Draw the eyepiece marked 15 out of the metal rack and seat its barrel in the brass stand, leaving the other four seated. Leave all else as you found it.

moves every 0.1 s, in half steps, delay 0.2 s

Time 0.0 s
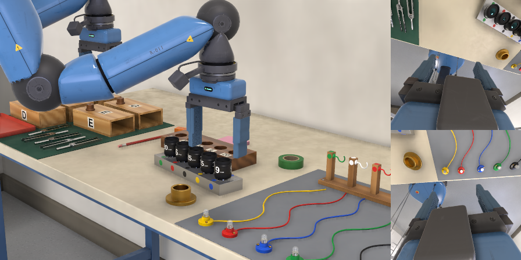C517 R509596532500600500576500435094e433561520 L444585621500600500576500435094e371550600

hold
R498500512500494500500
R498502531500482500500
R498504552500472500500
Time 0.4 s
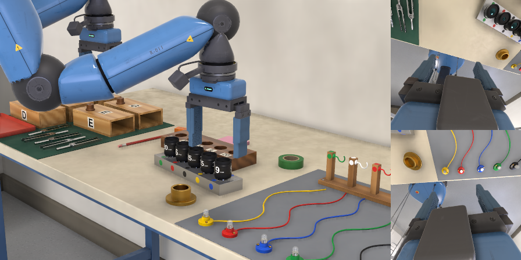C517 R509596533500600500577500437094e433561520 L444585621500600500576500435094e371550600

R499506567500464500500
R499508580500458500500
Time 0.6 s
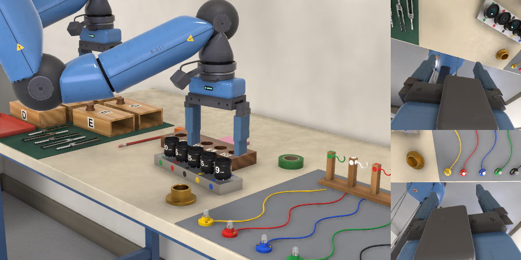C517 R508596539500600500584500445094e434561522 L444585621500600500576500435094e371550600

R498510590500452500466
R495512597500448500500
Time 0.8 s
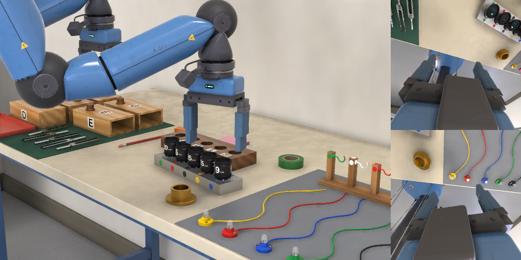C517 R508597547500600500591500459094e435561525 L444585621500600500576500435094e371550600

R496514602502446501500
R498516602502444501500
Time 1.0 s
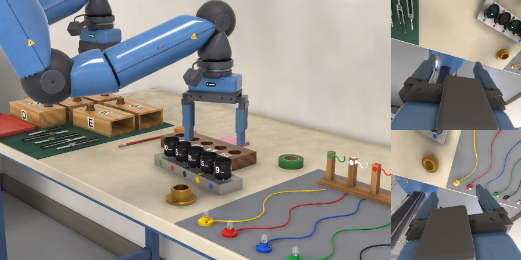C517 R508599558500600499598500479092e436559529 L444585621500600500576500435094e371550600

R498518602503444499500
R497522600501446498500
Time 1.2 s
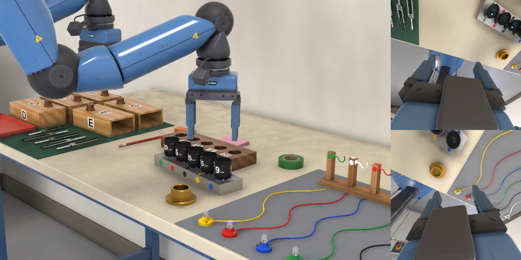C517 R507601570499600499600501500063e438558534 L444585621500600500576500435094e371550600

R496526596500448500500
R497528585502452501500
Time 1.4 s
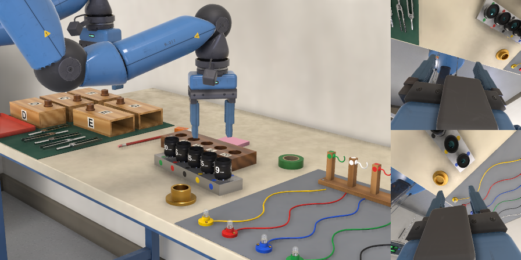C517 R507603581500600499598500521060e440556539 L444585621500600500576500435094e371550600

R499532573503456499500
R499536554503462499500
